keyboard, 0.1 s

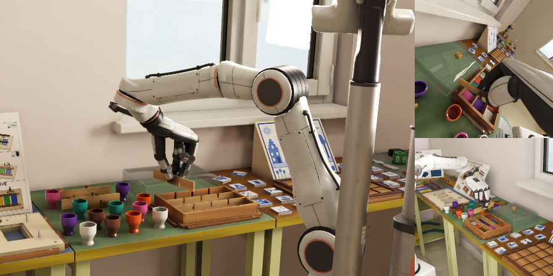R -75 494 1703, 7 99 8, 72 -10 68, 0, tips 21 58 176, 33 76 178, 8 77 178, -15 61 79, -31 59 72. Base. Camera 1382, 1 22 98, 100 -4 0

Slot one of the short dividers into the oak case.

> d13 f5 s4 e4
